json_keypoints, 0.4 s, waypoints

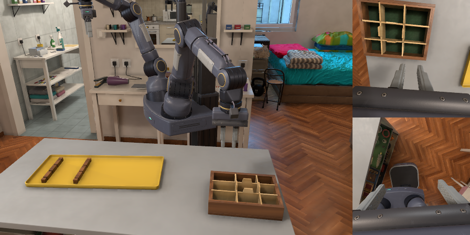R 420 -148 464, 0 0 -100, 0 -100 0, 110. L 86 703 177, -1 0 -100, 87 -49 0, 24. Base. Camera 551 1450 634, -32 -86 -38, -93 36 -2
{"right": {"points": [420.2, -147.8, 584.1, 420.0, -82.9, 464.1, 420.0, -212.9, 464.2]}, "left": {"points": [87.0, 702.8, 296.6, 105.6, 691.7, 176.6, 67.1, 713.4, 176.7]}, "base": [0.0, 0.0, 0.000]}

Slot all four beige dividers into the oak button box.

{"done": true}
